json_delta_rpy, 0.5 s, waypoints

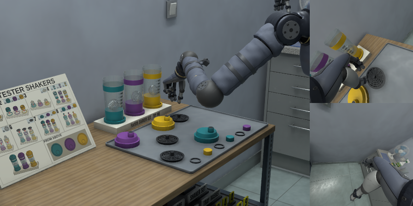R 588 -31 449, 0 0 -100, 100 0 0, 96, tips 15 -12 123, 21 106 124, 4 106 125, -13 107 122, -28 104 102. L 487 481 97, 0 0 -100, -94 -35 0, 24, tips 15 -28 124, 23 -67 125, 6 -67 125, -10 -40 66, -22 -39 59. Base. Camera -1439 1007 738, 93 -21 -31, -22 -98 0

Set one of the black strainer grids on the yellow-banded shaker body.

{"right": {"position": {"x": 0.3, "y": -0.3, "z": 0.1}}, "left": {"position": {"x": -3.4, "y": -11.9, "z": -22.7}, "rotation": {"roll": 0.0, "pitch": -0.5, "yaw": -0.5}, "grip": 0.26, "thumb": {"thumb_x": 0.0, "thumb_y": 1.8, "thumb_z": -0.1}, "index": {"index_x": 1.0, "index_y": 0.0, "index_z": 0.0}, "middle": {"middle_x": 0.0, "middle_y": -0.8, "middle_z": -0.2}, "ring": {"ring_x": 0.0, "ring_y": -0.2, "ring_z": 0.4}, "little": {"little_x": 0.4, "little_y": 0.2, "little_z": -0.2}}, "base": {"forward": 0.0, "left": 0.2, "turn_left": 0.0}}
